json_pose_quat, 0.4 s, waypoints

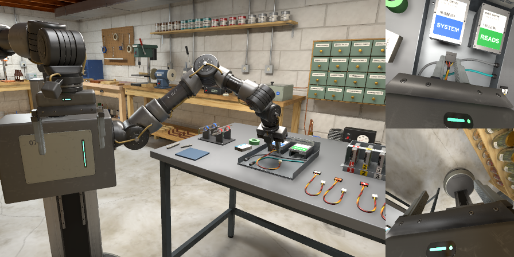R 452 67 219, 0 0 -100, 0 -100 0, 110. L 215 827 39, -24 43 -87, 88 48 0, 23. Base. Camera 1065 109 406, -90 36 -26, 37 93 1
{"right": {"position": [0.452, 0.067, 0.219], "rotation": [0.000, 1.000, 0.000, 0.001], "gripper": 0.110}, "left": {"position": [0.215, 0.827, 0.039], "rotation": [0.221, -0.493, -0.831, -0.130], "gripper": 0.023}, "base": [0.000, 0.000, 0.000]}

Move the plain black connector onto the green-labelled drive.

{"right": {"rotation": [0.000, 1.000, 0.000, 0.000]}, "left": {"position": [0.262, 0.858, 0.037], "rotation": [0.222, -0.493, -0.831, -0.132], "gripper": 0.000}}
